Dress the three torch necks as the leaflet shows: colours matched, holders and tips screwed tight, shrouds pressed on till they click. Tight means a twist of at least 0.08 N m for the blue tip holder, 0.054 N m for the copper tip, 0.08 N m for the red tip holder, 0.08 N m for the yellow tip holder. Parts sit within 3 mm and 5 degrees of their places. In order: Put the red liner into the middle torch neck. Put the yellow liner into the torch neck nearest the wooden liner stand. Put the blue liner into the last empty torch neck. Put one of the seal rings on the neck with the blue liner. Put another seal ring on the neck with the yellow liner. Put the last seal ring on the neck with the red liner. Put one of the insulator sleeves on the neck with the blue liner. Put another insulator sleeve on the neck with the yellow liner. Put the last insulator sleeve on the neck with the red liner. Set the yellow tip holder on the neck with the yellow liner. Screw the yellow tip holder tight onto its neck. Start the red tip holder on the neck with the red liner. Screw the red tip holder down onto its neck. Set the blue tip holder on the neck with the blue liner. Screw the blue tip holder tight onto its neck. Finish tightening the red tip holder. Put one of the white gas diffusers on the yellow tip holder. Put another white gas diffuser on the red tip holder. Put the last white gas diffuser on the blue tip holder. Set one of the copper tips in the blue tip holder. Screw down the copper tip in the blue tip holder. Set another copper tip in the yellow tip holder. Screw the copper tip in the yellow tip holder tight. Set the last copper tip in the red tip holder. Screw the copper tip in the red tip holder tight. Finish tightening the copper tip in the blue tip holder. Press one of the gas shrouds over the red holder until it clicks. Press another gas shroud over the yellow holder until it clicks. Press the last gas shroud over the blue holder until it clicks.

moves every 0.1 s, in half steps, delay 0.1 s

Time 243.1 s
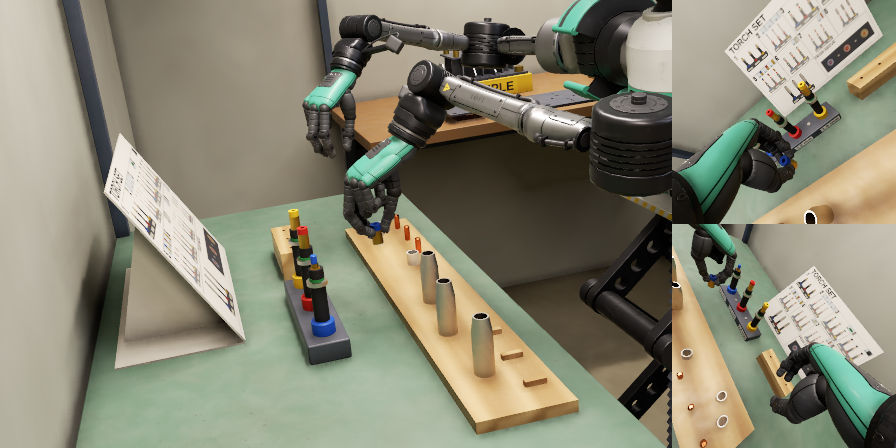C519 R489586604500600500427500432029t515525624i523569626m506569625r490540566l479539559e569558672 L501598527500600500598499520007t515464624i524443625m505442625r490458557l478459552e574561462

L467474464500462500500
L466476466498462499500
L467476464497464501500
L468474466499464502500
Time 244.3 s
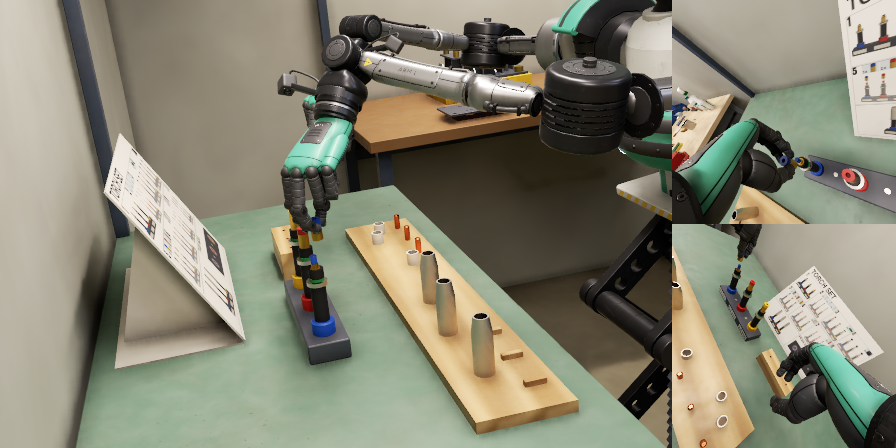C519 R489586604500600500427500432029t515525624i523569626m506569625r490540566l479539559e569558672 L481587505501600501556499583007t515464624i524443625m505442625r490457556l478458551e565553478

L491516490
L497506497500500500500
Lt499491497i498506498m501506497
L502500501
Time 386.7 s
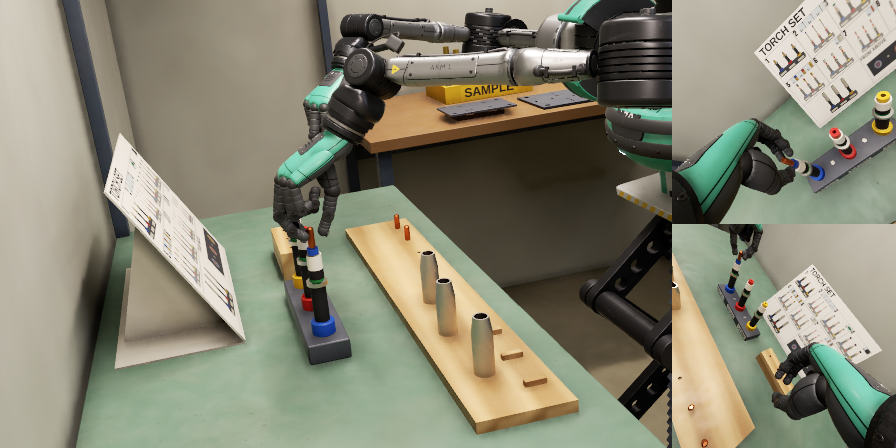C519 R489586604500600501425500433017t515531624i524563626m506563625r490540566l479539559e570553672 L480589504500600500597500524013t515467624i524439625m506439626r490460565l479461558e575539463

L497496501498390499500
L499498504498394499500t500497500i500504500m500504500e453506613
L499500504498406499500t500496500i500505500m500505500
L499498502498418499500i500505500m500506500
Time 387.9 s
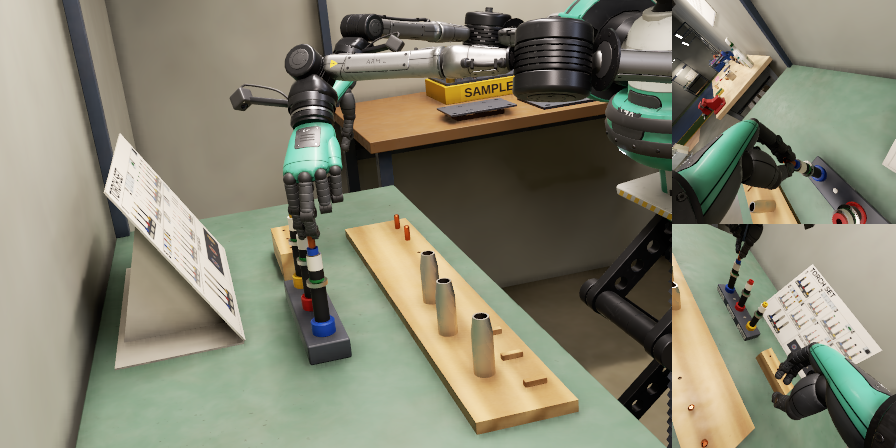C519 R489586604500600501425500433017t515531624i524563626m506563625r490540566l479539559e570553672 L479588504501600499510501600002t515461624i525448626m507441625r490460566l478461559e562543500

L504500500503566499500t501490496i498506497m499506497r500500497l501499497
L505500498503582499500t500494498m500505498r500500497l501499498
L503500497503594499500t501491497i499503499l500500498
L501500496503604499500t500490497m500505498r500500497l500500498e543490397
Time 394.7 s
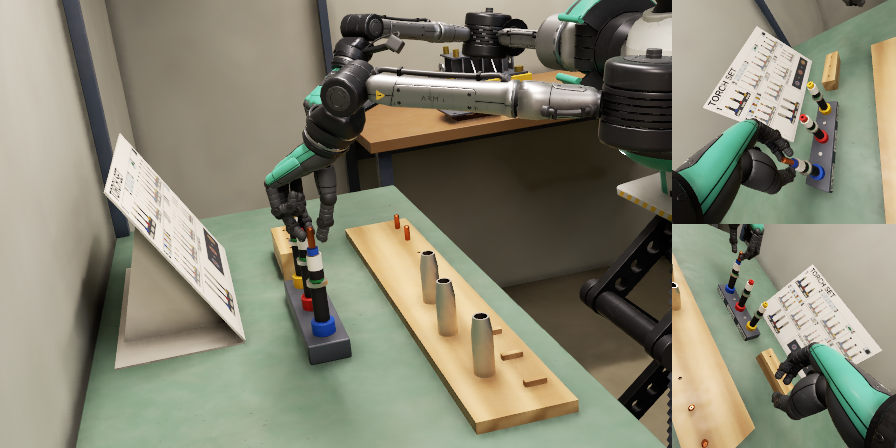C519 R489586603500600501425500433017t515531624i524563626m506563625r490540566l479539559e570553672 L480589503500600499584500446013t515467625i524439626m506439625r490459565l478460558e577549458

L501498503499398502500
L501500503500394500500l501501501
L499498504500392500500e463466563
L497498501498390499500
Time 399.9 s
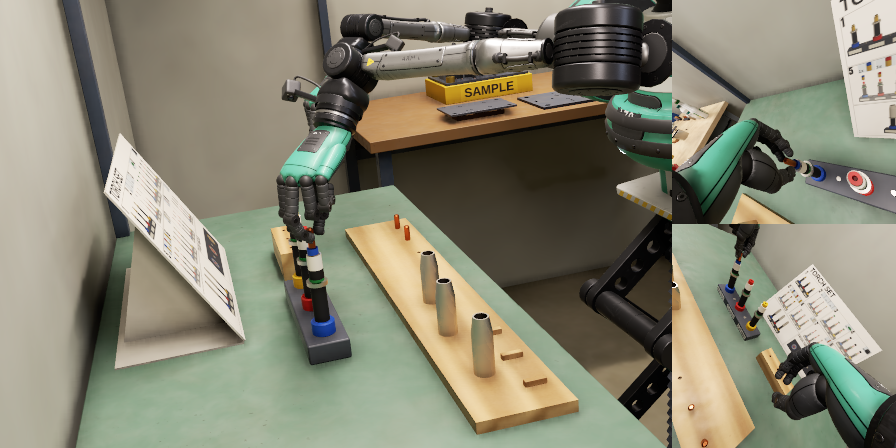C519 R489586604500600501425500433017t515531624i524563626m506563625r490540566l479539559e570553672 L480589504499600501556499583012t515466624i524440625m507440625r490460566l479461559e567538479

L501500503498430499500t500495500i500506500m500506500
L503500503498460499500t500500499i500506500m500501500
Lt500496498i499502499m499503498
Lt501490497i498503498m499505497r500500498l500500499
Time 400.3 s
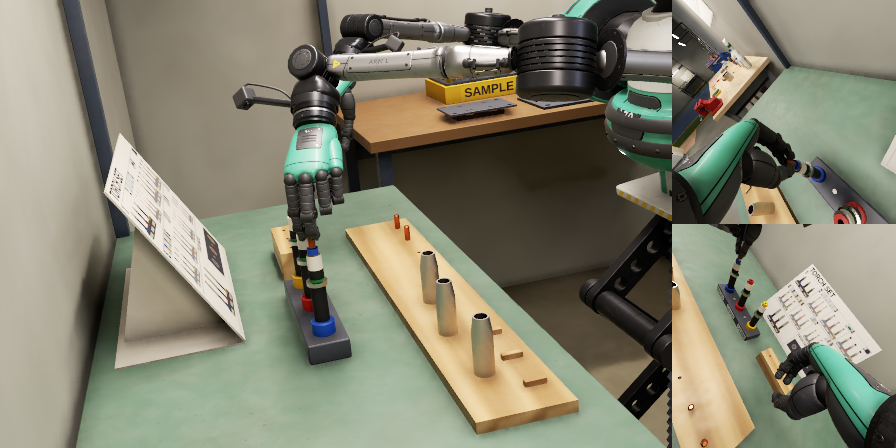C519 R489586604500600501426500433017t515531624i524563626m506563625r490540566l479539559e570553672 L479588504499600500510500599003t515463625i525446626m507444626r490460566l479461559e562542498

Lt502486495i498505496m499507496r500500497l500500497
L503500499501512498500i498507497
L503500499501542498500t501491497i499505498m500505498r500500497l501499497
L503498497501568498500r500500497l501499498
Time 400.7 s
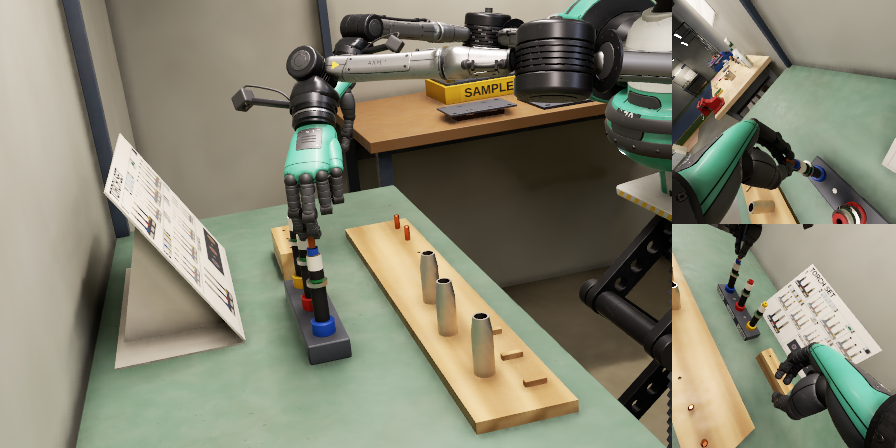C519 R489586604500600500425500433017t515531624i524563626m506563625r490540566l479539559e570553672 L479589504500600500513500599000t515460623i524445625m506446624r490460563l479460557e562542497

L505500498503586499500t501490497i498506498l501499498
L503500497503598499500t501488496i498507498m500505498r500500497l500500498e541482391
L503502497501604498500m500505497l500500498
L505502498500608500500r500499497l500500498
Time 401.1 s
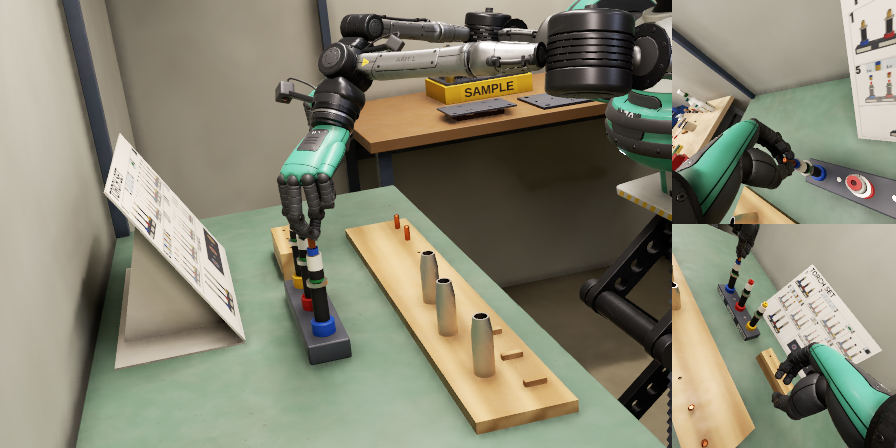C519 R489586604500600500426500433017t515531624i524563626m506563625r490540566l479539559e570553672 L480589504501600500565500576000t516460624i524445626m506446625r490460560l479459554e568538477

L503502497503608499500l500499498e546518417
L503502497503608499500t500488496i498508497r500499498
L501502498503606499500
L501502498503602499500
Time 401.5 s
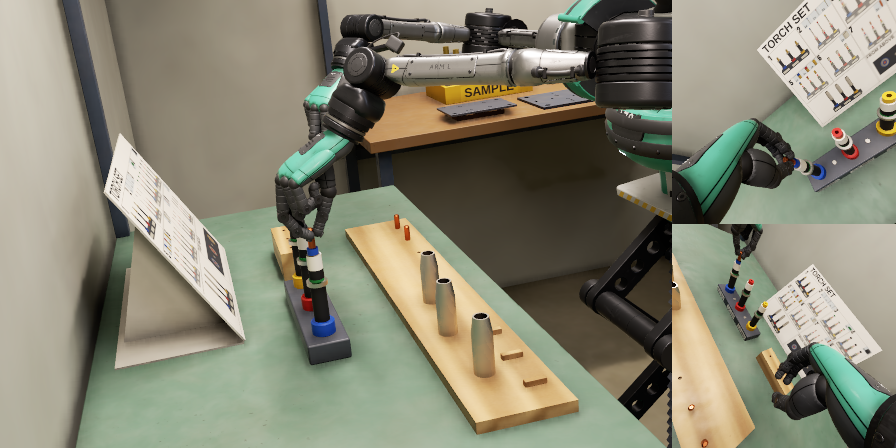C519 R489586603500600501426500433017t515531624i524563626m506563625r490540566l479539559e570554672 L480589503501600499600500508000t516459624i524444626m506446625r490459557l478459552e577541460

L500502500503600499500r500499499
L500502500502600501500e478536519
L500502500502596501500
L499502502502584501500
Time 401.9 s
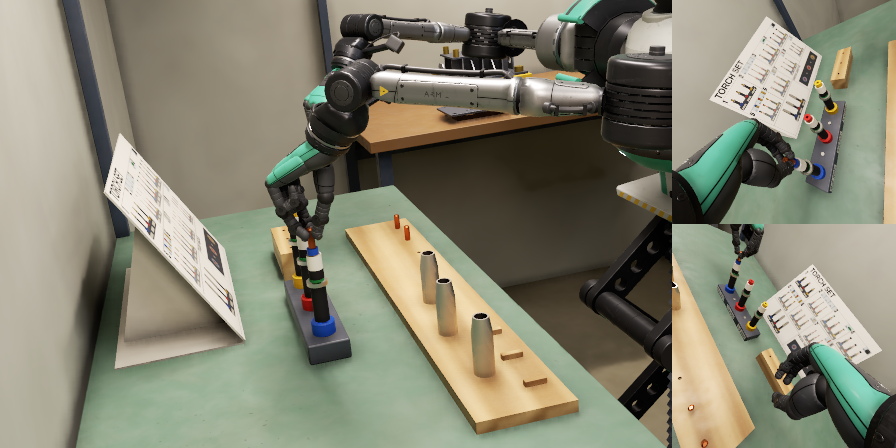C519 R489586603500600501425500433017t515531624i524563626m506563625r490540566l479539559e570553672 L480589503500600499580499440000t516459624i524444626m506446624r490458556l478459551e576550459

L499502502501576498500
L499502502499566497500r499499499
L501502503500544500500t500493497i499504498m500503499r500500501l500500501
L503502503500520500500t500502499i499499499m500497500r500502507l500501503
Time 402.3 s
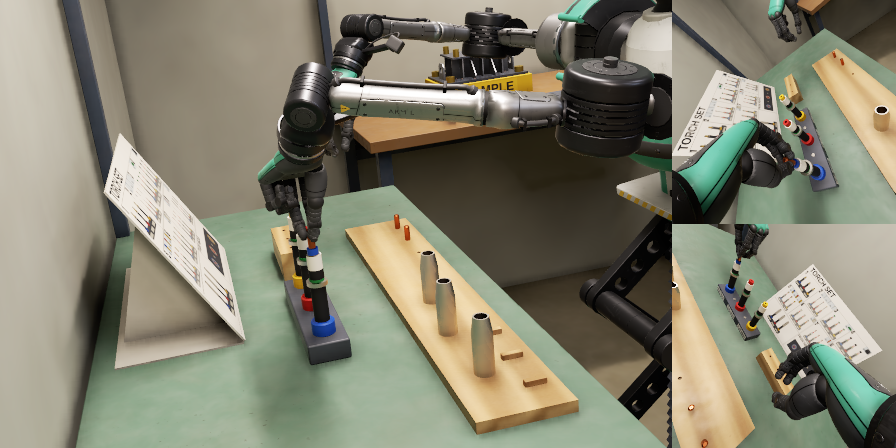C519 R489586603500600501425500433017t515531624i524563626m506563625r490540566l479539559e570553672 L480589502500600500536500407000t516459624i524445626m506446624r490458556l478459551e567552474

L504502501498504499500t499507500i500495500m500493501r500502509l501502507
L504500501499488497500i500495500m500492501
L502500501498462499500t499506501i500495500m500494501r500500504
L503500499500440500500t500502501i500498500l500500502e541500413
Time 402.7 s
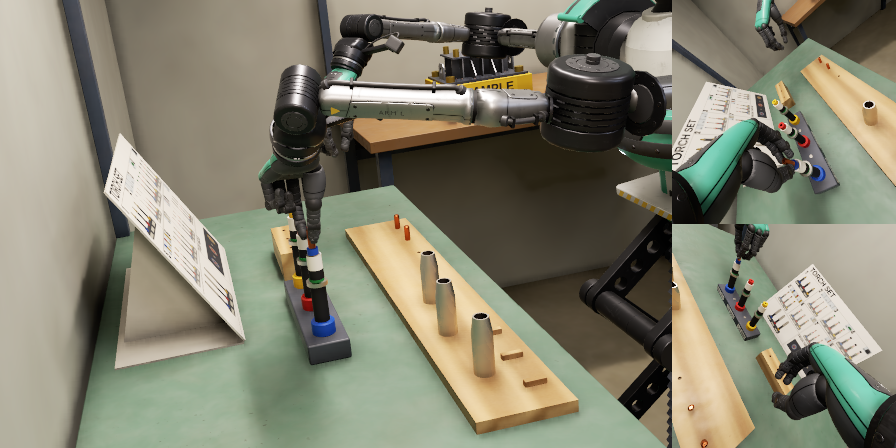C519 R489586604500600501425500433017t515531624i524563626m506563625r490540566l479539559e570553672 L480589503500600500530500405009t515465624i524441625m506441625r490460564l479461557e566552476

L504500500500428500500m500500501
L504498500500416500500i500501500m500501500
L501498503499406502500
L501498503501402503500e528458472
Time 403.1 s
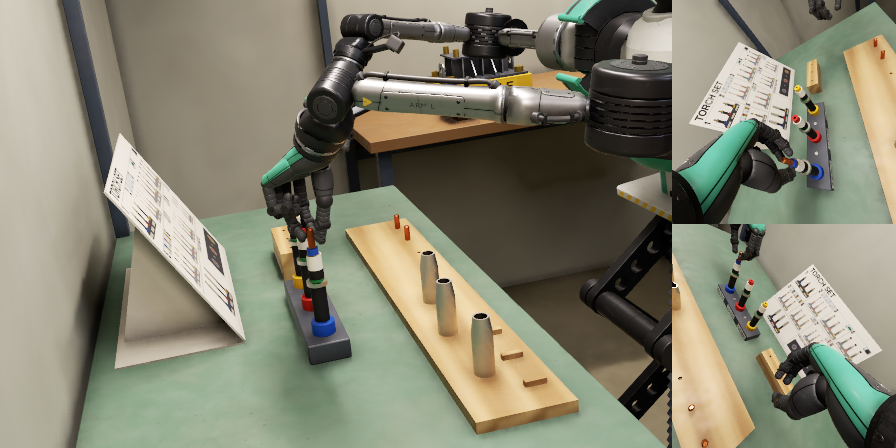C519 R489586603500600501426500433017t515531624i524563626m506563625r490540566l479539559e570553672 L480589503501600499572498431014t515467625i524439625m506439626r490460566l479461559e574551461

L502498505501402503500
L501498503499398502500
L499500502500394500500e481460538
Re500496500 L497498503500392500500
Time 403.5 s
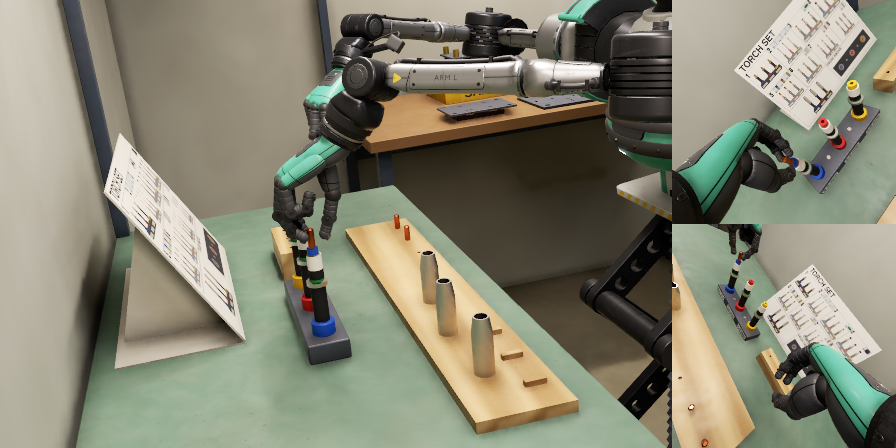C519 R489586604500600501425500433017t515531624i524563626m506563625r490540566l479539559e570553672 L481589503501600499600499495013t515467625i524440625m506439625r490460566l479461559e578542458

L497498501498392499500
L497496501497390501500
L499500502498390499500t500497499m500501500
L499498504498398499500t500493499i500504500m500505500
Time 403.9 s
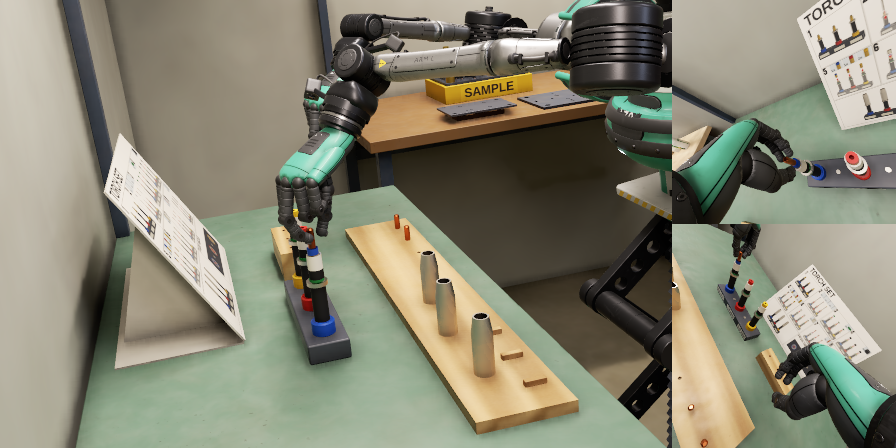C519 R489586604500600501425500433017t515531624i524563626m506563625r490540566l479539559e570553672 L480589504500600501575500566013t515467625i524440625m506439625r490460566l479461559e570537472

L499500504498408499500t500494500e462520616
L499498502498422499500t500496500i500505500m500505500
L504498501499452497500t500501500i500505500m500505500
L504500501501482498500i500505500m500505500
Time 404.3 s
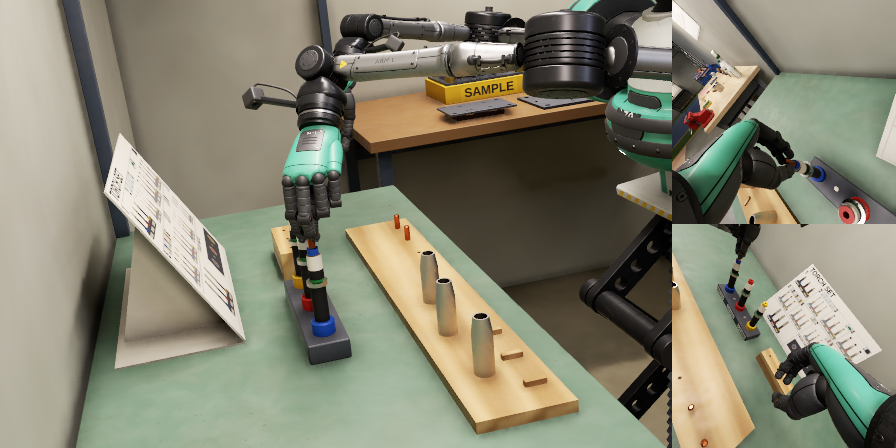C519 R489586604500600501425500433017t515531624i524563626m506563625r490540566l479539559e570553672 L479589504500600500518500598005t514463625i524443625m506444625r490460566l479461559e563541495

Lt501496499i499502499m500501499
Lt501490497i499503498m500502498r500500498l500500499
L501500503500508500500t501485495i498505497m500503497r500500497l500500497
L502500501500536500500t501485495i498507497m500505497l501500497
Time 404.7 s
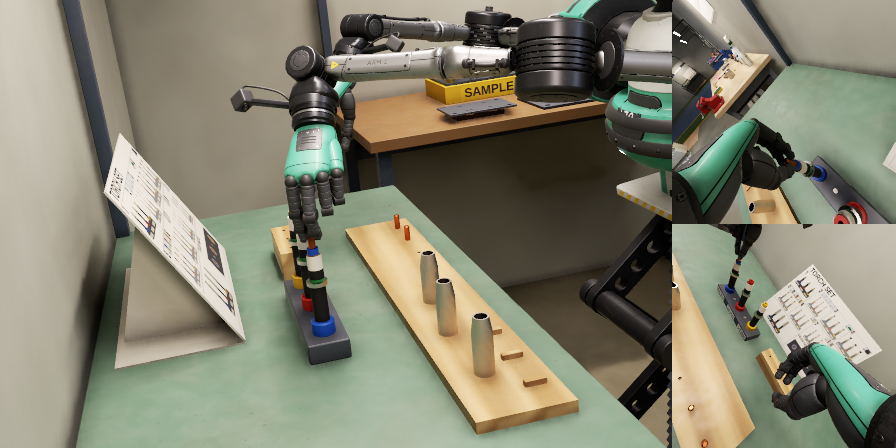C519 R489586603500600501426500433017t515531624i524563626m506563625r490540566l479539559e570553672 L480589504500600501510499600002t515462624i524445626m506446625r490460566l479461559e562543499

L503500497500564500500t501489497m500504498r500500497
L504500495500582500500t501493498i498507498m500502499r500500497l501499498
L503500497500596500500t500491497i498508497m500502499l500500498
L503502497503606499500t499489496i498509497r500500497l500500498
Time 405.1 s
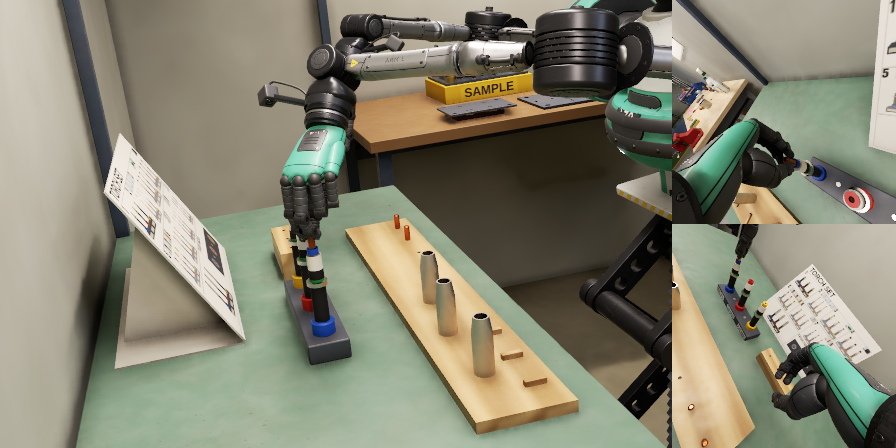C519 R489586604500600500425500433017t515531624i524563626m506563625r490540566l479539559e570553672 L480589504500600500547500588000t516460624i524443626m506448624r490460562l479460556e566539483

L503502497503612499500t499488495i498510496m500502499l500500498e548508401
L501502496502598501500t499493498i499506498m500501500
L501500496501560503500t499500500i500501500m500499500r500500501l500500501
L501500498500524500500t499502501i500499500
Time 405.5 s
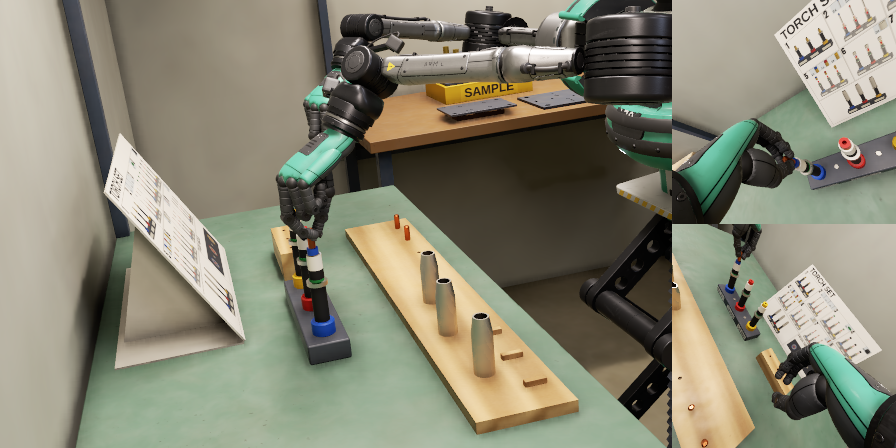C519 R489586604500600500425500433017t515531624i524563626m506563625r490540566l479539559e570553672 L480589504500600500595500532000t518458624i524443626m506450623r490460559l479460553e575540464

L498500499500502500500t499503500i499499499m500497500
L497502501496494499500t499503500i499499499m500496501
L497500503482496496500t499504500i499498500m500495501
L496500505469500492500t499507500i500494500m501489502r500500502l500500502e477480545
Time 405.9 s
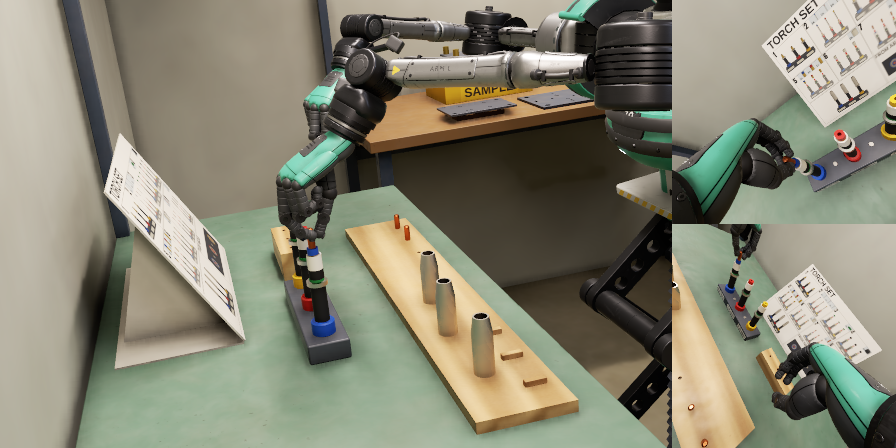C519 R489586604500600500426500433017t515531624i524563626m506563625r490540566l479539559e570553672 L480589503500600499597500524002t517461624i524440626m506449623r490460561l479460555e575541462

L497500507465502491500t499507500i500494500m501488502
L499500508465502491500t499505500i500498499m500492501r500500502
L500500506462502492500i500501500m500498501r500500502l500500502
L499502504462500492500t499501500r500500502
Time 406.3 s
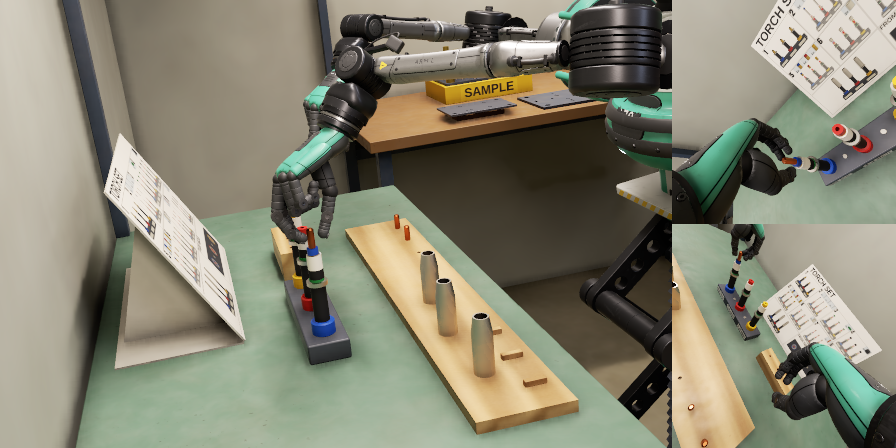C519 R489586604500600501426500433017t515531624i524563626m506563625r490540566l479539559e570553672 L480589504506597476597500523018t516469624i524435625m507436625r490460562l478460556e571537471

L498502506465500491500r500500502l500500502
L500502506465502491500r500500502
L500504506464502493500e484496554
L500502506464502493500l501501501
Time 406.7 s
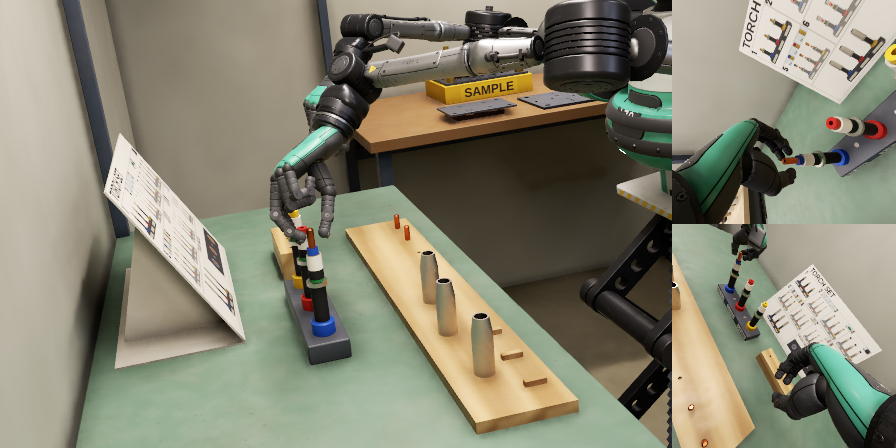C519 R489586604500600501425500433017t515531624i524563626m506563625r490540566l479539559e570553672 L480589504512587452597499523018t515469624i524437626m507437625r490460565l478460559e566537482

L500500506468502494500
L499500504474502495500
L500502500484502496500
hold
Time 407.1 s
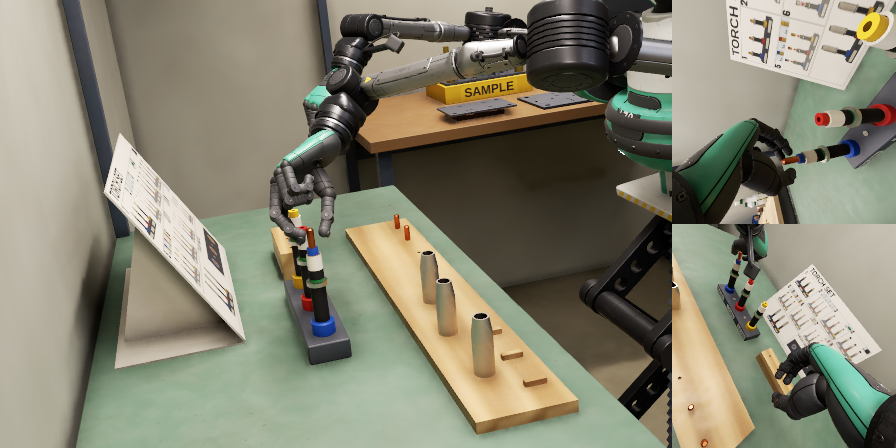C519 R489586604500600500426500433017t515531624i524563626m506563625r490540566l479539559e570553672 L480590504515573433598500522018t515469624i524437626m507437625r490460566l479461560e564537492

L502500501498500499500
hold
hold
hold
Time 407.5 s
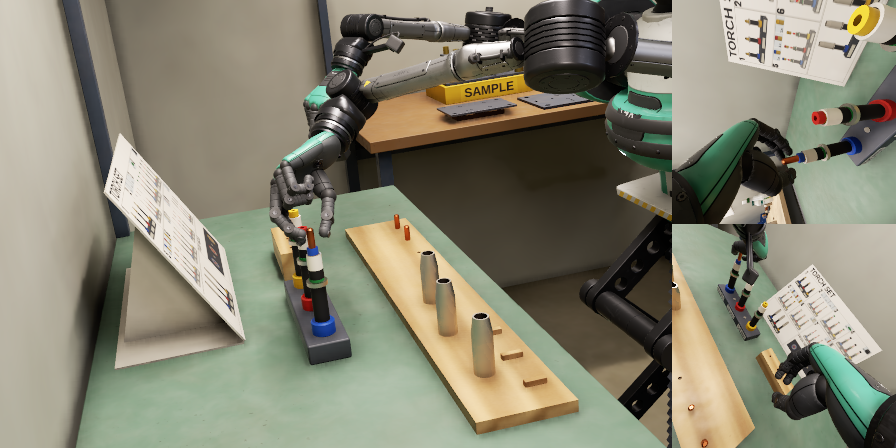C519 R489586604500600501425500433017t515531624i524563626m506563625r490540566l479539559e570553672 L480590504515571431598500521018t515469624i524437626m507437625r490460566l479461560e564538493

hold
hold
L501500498
L499500497
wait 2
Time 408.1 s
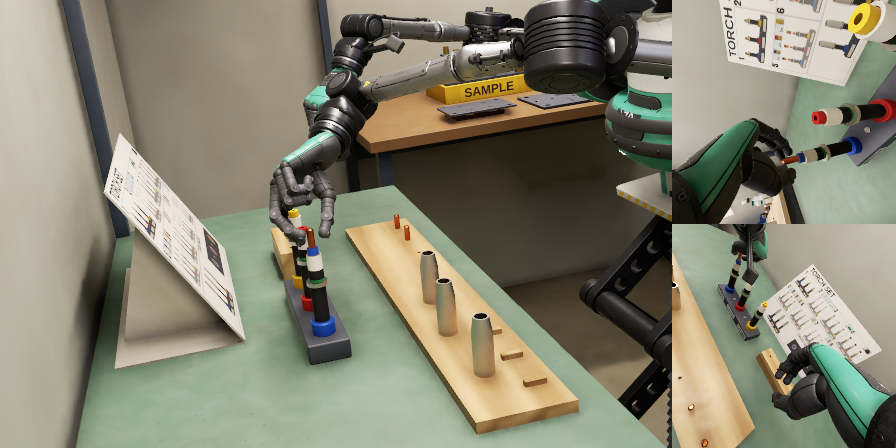C519 R489586604500600500425500433017t515531624i524563626m506563625r490540566l479539559e570553672 L480590504515571431598500521018t515469624i524437626m507437625r490460566l479461560e564538493

hold
L499500502499500502500t500499500i500501500m500501500
L499502504t500494499i500504499m500503499
Lt500499500i500503500m500503500
Lt500497500i500505500m500505500
Lt500498500i500504500m500504500
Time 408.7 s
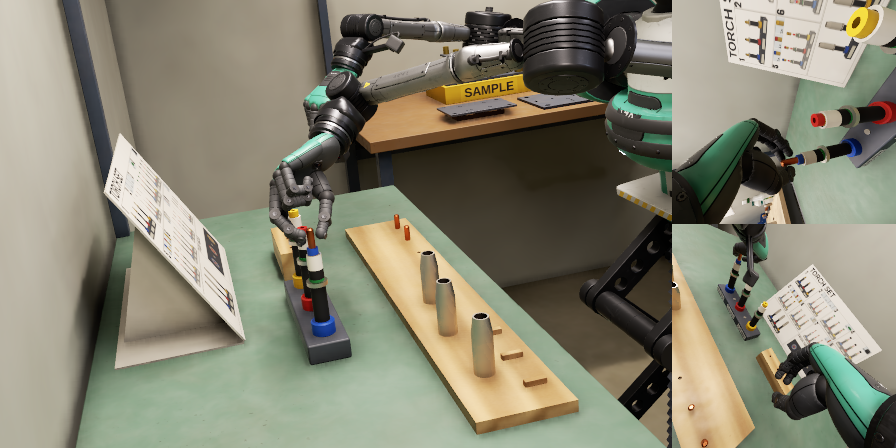C519 R489586604500600500425500433017t515531624i524563626m506563625r490540566l479539559e570553672 L479590505515571431598500521012t515466624i524440625m506439625r490460566l479461560e563538494

Li500505500m500505500
Lt500497500m500505500
Lt500497501i500500499m500505500
L501500498t500496499i499504499m500503499
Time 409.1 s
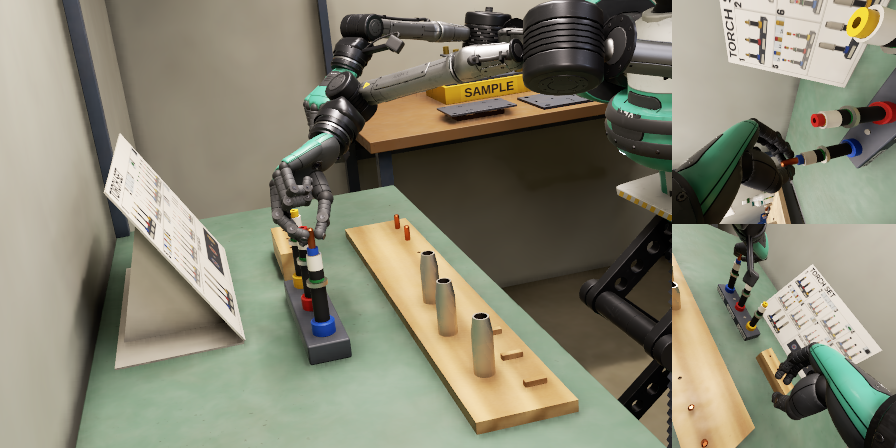C519 R489586604500600500425500433017t515531624i524563626m506563625r490540566l479539559e570553672 L479590504515571431598500521007t515465624i524443626m507444626r490460566l479461560e563538494

Lt502483493i498510496m499508495r500499498l500499498
Lt503477489i497514495m499511493r500500497l500500497
L500500500500502500500l501500497
L502500501500516500500t502477491i497514495m499511495r500500497l501500497
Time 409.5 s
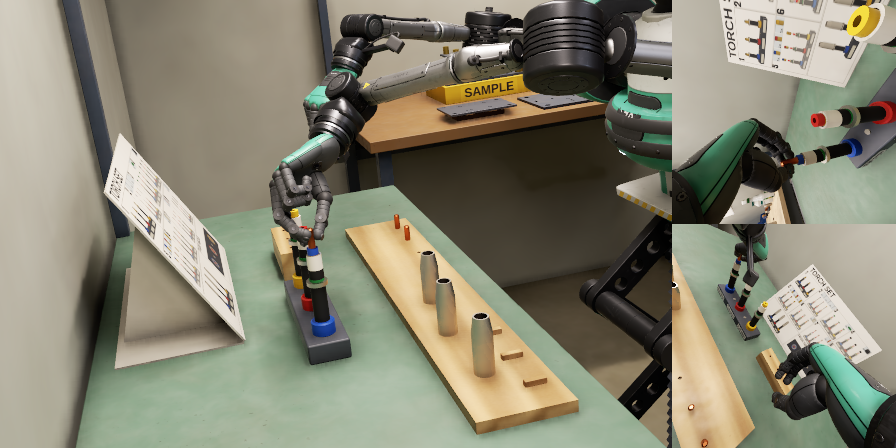C519 R489586604500600500425500433017t515531624i524563626m506563625r490540566l479539559e570553672 L479590504515571431598500521003t515463623i524444625m507446625r491460564l479461557e563538494

L506500500500532500500r500500497
L506500500500538500500l500500498
L507500498501540498500t503476489i497514494m498511493r499500497l500500498e522474446
L507500498501540498500t503473487i496517493m498513492l500500498
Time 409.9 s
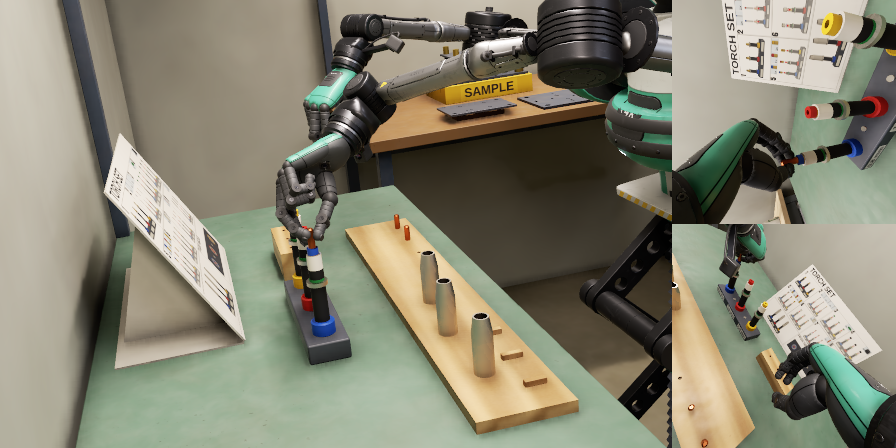C519 R489586604500600500426500433017t515531624i524563626m506563625r490540566l479539559e570553672 L479590504499570429600501500002t516462624i524444626m507447625r491460561l479461555e566535486

L507500498501540498500t503470485i496519491m499514491r500499497l500499498
L505500498500540500500t502470485i496521490r500499498l500499498
L505500498500540500500t501474488i497521491m503510494r500499498
L505502498501540498500t501473486i496521490r500499499l500499499
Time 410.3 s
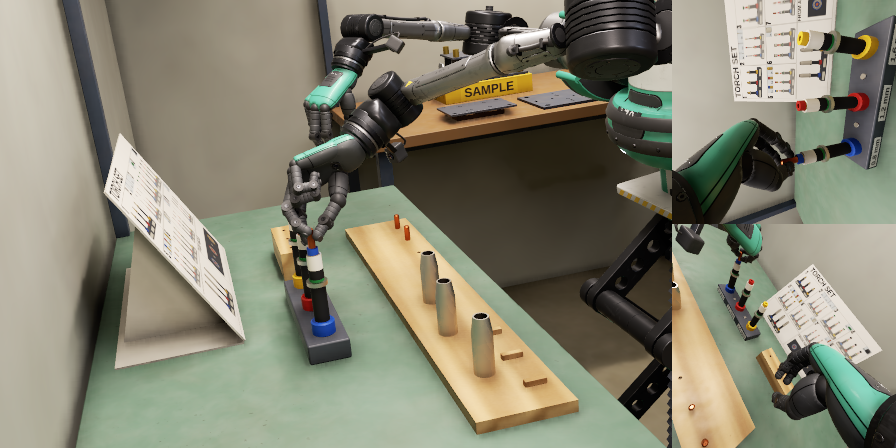C519 R489586604500600500426500433017t515531624i524563626m506563625r490540566l479539559e570553672 L480590504479570432596501471000t517460623i524443626m502450624r490459557l479460552e571532474

L503502497501540498500t500472485i496523489m502511493
L504504500501540498500t499472486r500499499l500499499e529498457
L506504500500538500500t498472486m499511493r499499499
L502502501500524500500
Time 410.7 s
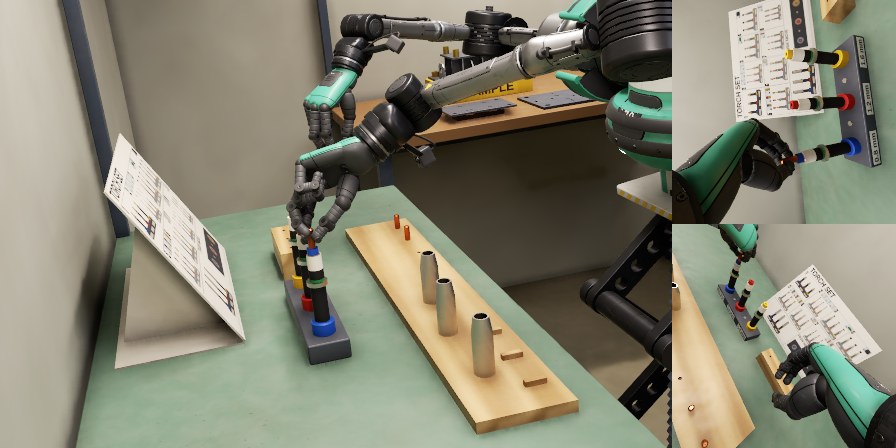C519 R489586603500600501426500433017t515531624i524563626m506563625r490540566l479539559e570553672 L480590504461571441583501445000t517460623i521441626m504449624r490458556l478459551e577531464

hold
hold
Lt500472486m497509495r500499500
L501498503500500500500
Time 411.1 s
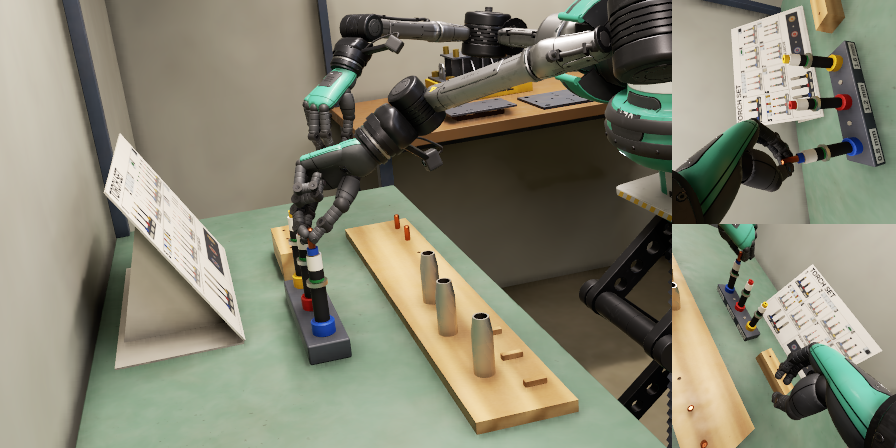C519 R489586603500600501426500433017t515531624i524563626m506563625r490540566l479539559e570553672 L479590503456571444579501439000t516461623i521443626m508450623r490458556l478458551e580532461

hold
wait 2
L502498501500500500500
hold
hold
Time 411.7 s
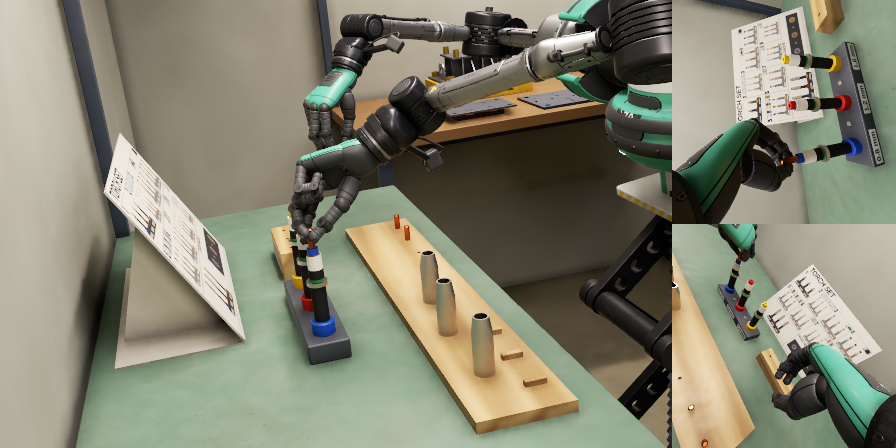C519 R489586604500600501425500433017t515531624i524563626m506563625r490540566l479539559e570553672 L479590503456571445579501439000t515460623i521443626m505451623r490457556l478458551e580532460

hold
Lt500473487m500506496
L503500503498504499500t500486495i500512496m500503499
L505500504498508499500t500501500i500499500m500501500
L505500504m500499500
Lt500501499i499499499m500499499
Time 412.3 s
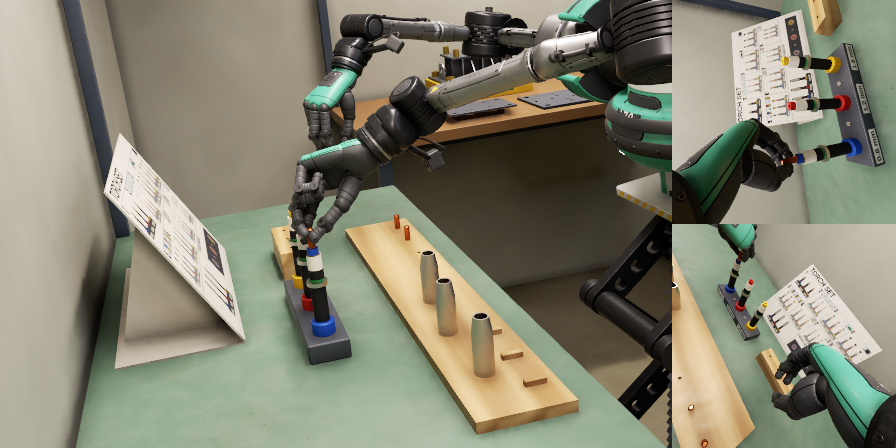C519 R489586604500600501426500433017t515531624i524563626m506563625r490540566l479539559e570553672 L479590503455571446577501437001t515462623i521442626m505450624r490457556l478458551e580532460

Lt500501500i499499500m500498499
Lt500503500i499497500m500497500
Lt500506501i501496500m500491501r500502503l500501501
Li503498500m501489501r500502506l501502505
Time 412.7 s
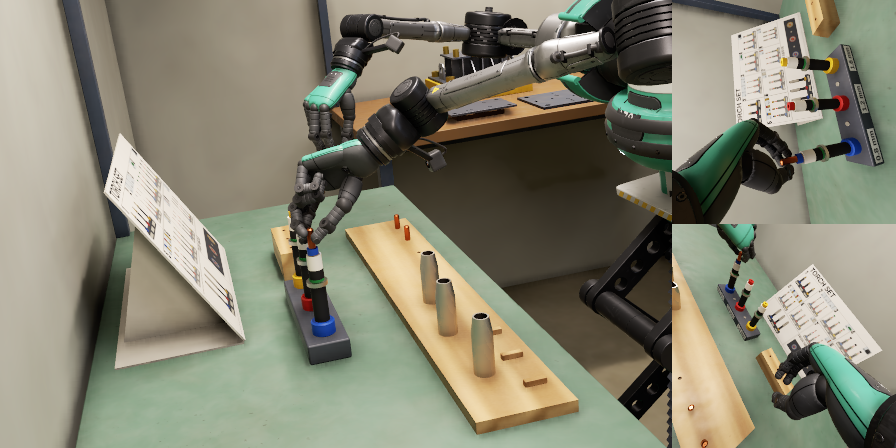C519 R489586603500600501426500433017t515531624i524563626m506563625r490540566l479539559e570553672 L480590504455571446577501436008t514464623i520438626m505446624r490457556l478458551e580532460

L501498503500498500500t500503500i503500499m501490500r500500505l500501504
L499498502500486500500t501502500i502499499m501495500r500500503l500501503
L497500503500472500500m501499500r500500502l500500502
L497500503498466499500t500502501r500500502
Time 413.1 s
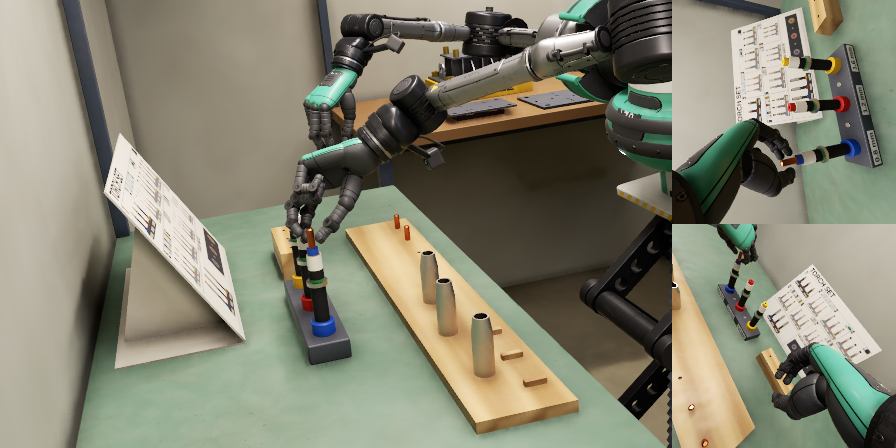C519 R489586604500600501425500433017t515531624i524563626m506563625r490540566l479539559e570553672 L480590504458571443581501441018t515469624i523437625m506435625r490459562l478460555e579532461

L496498505498466499500t500501501r500500502l501500502
L496498505500466500500r500500502
L497498503500464500500r500500502l500500502e476496547
L497498501500464500500l500500502
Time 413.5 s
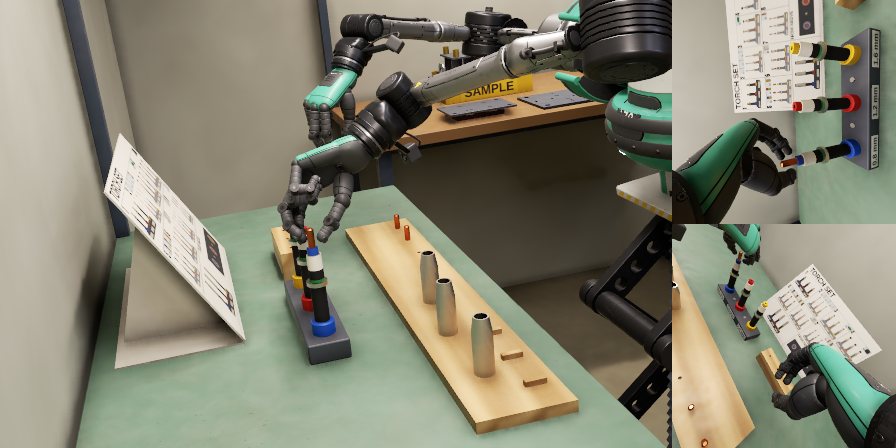C519 R489586604500600501425500433017t515531624i524563626m506563625r490540566l479539559e570553672 L480590505474571435593500463020t515470625i523436625m507436625r490459564l479460557e574532469

L497496503497466501500r500501501
L496498505497466501500r500501501
L496500505500466500500l501501501
L497500503500464500500
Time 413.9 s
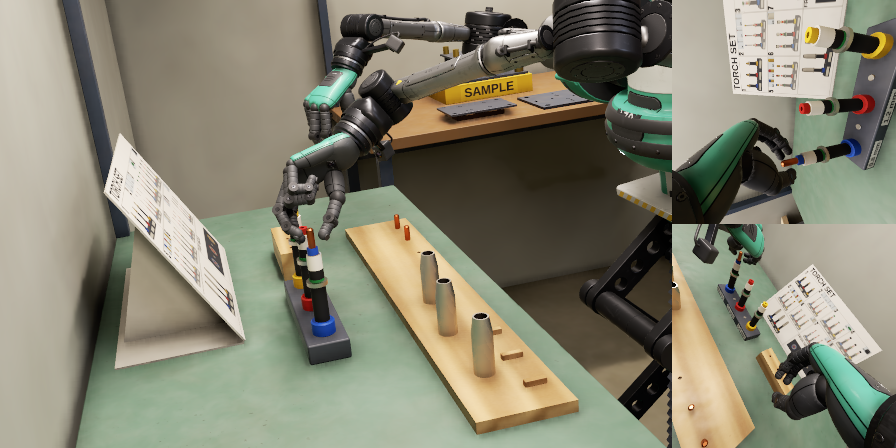C519 R489586604500600501425500433017t515531624i524563626m506563625r490540566l479539559e570553672 L480590505492571430599500488020t515470625i523436625m507436625r490460566l478460559e569533479

L497498501500464500500
L497498503498466499500
L497496503498468499500
L497498501500478500500
